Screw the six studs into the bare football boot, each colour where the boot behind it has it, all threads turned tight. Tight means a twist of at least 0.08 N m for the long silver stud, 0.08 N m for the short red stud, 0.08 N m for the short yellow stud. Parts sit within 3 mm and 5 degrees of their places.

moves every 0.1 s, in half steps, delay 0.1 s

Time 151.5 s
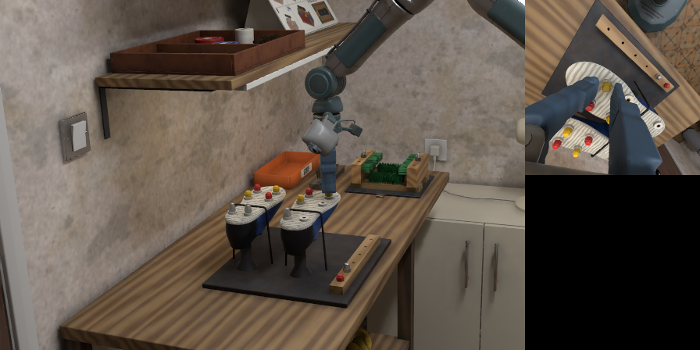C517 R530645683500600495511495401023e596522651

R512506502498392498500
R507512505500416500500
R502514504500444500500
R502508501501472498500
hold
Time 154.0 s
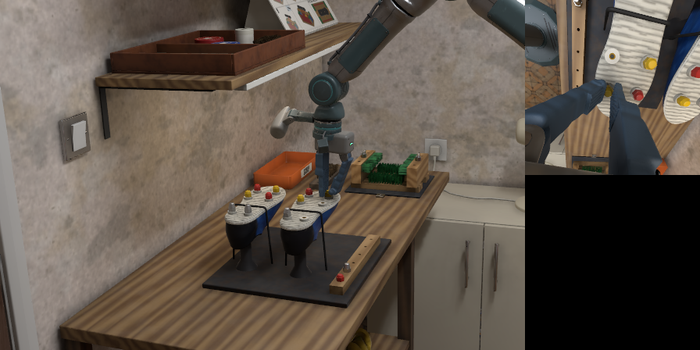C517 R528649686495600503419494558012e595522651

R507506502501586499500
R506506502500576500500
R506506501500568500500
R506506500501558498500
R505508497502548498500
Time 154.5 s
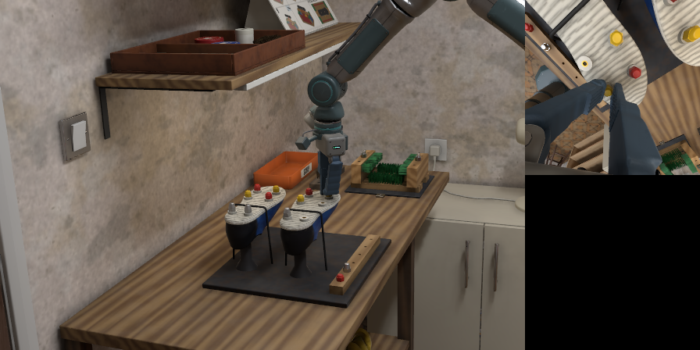C517 R529648687498600505479494598012e595523651

R502508496502528498500
R500508496500510500500
hold
hold
R500504500500500500511
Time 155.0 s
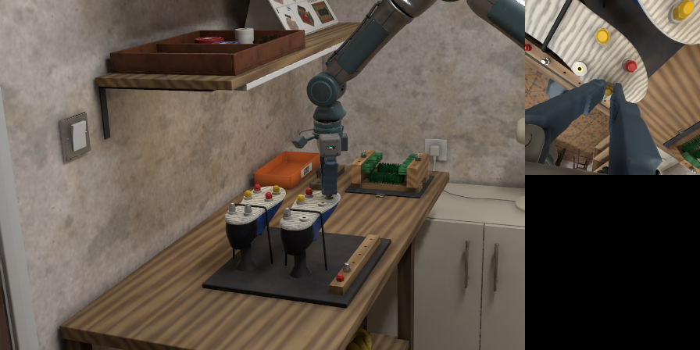C517 R530648687499600506496494600012e594523651

R500500500
R500498500
hold
hold
hold
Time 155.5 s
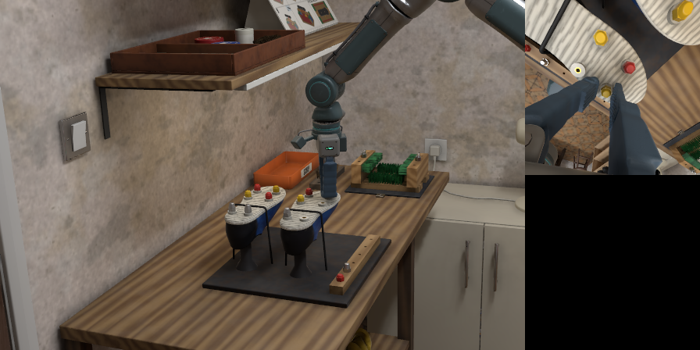C517 R529649688499600506497494600023e594523651

hold
hold
R502486498502498500500
R502470494502490500500
R502452474500454500500
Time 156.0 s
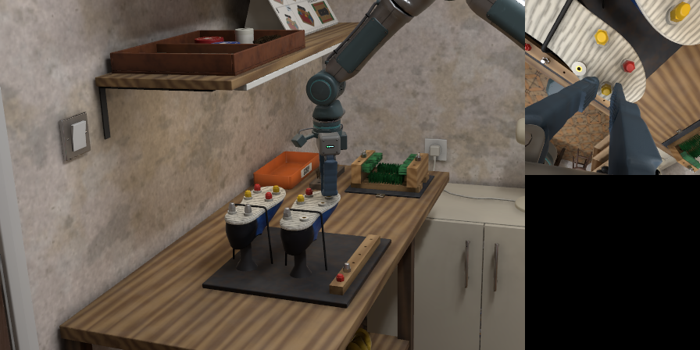C517 R530647688499600507495493600023e595522650

R503446452498416500500
R506464428500398500500
R508486414500396500500
R508494407500396500500
R508494406499396499500
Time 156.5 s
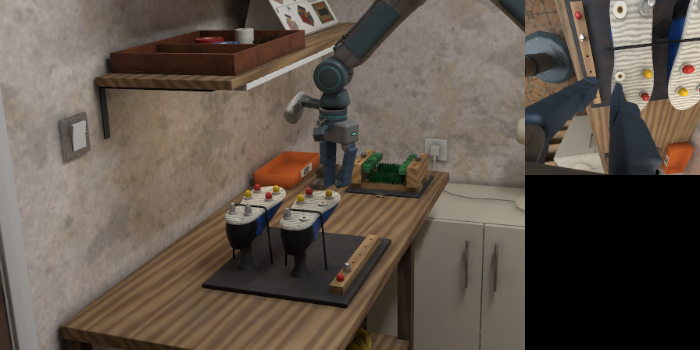C517 R531638671495600505424493564023e600513642

R512496406497396500500
R513504407498396501500
R514524416498396500500
R513546429498396500500
R509566457498396500500
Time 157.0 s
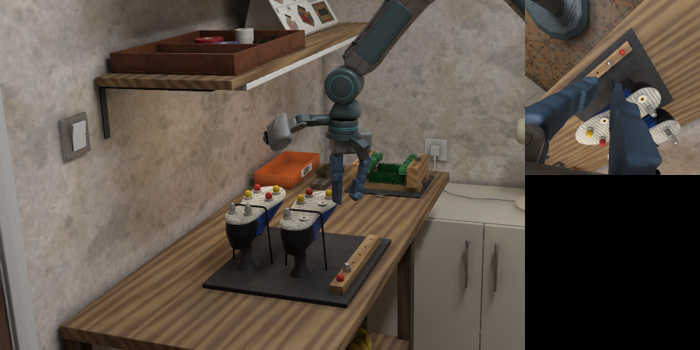C517 R533642647494600499405494470023e602509632

R508580479498398499500
R507588493498406499500
R508586497497420500500
R506568498497452500500
R504548500
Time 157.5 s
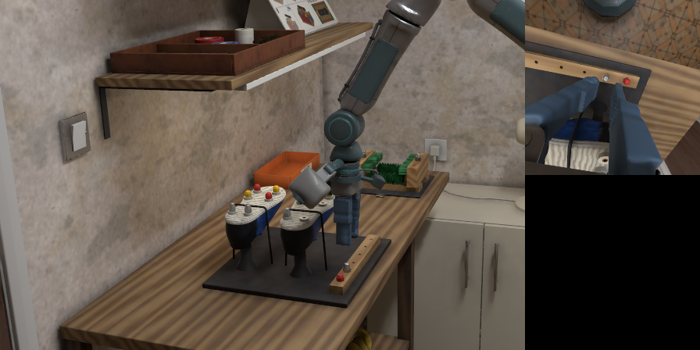C517 R535662642497600495455494411023e590521633

R502524499
hold
hold
hold
hold
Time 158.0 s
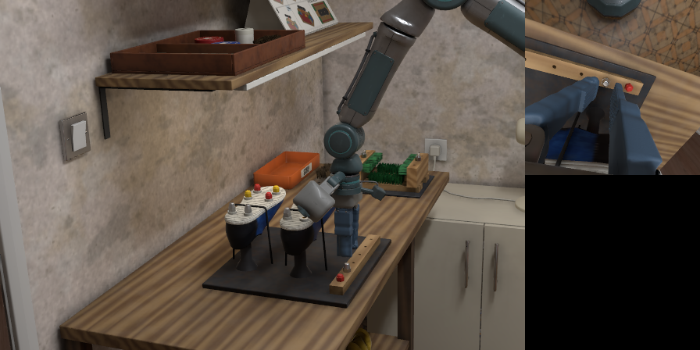C517 R535669642498600494461494408023e586525634

R503520501
R503540501
R501542502
R501532502
R503520501
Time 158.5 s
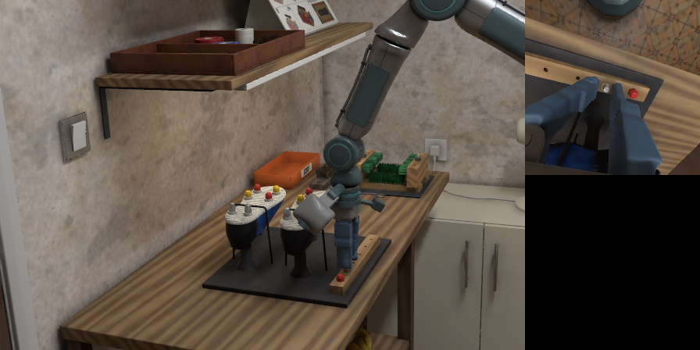C517 R535677643498600494461494408023e583530635

R503512501
R503506501
R503504501
hold
hold
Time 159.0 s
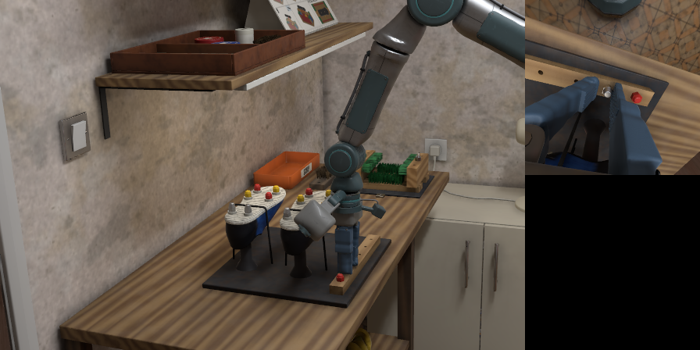C517 R535680643497600494461494408023e582533635

R502502499500500500487
hold
hold
hold
hold
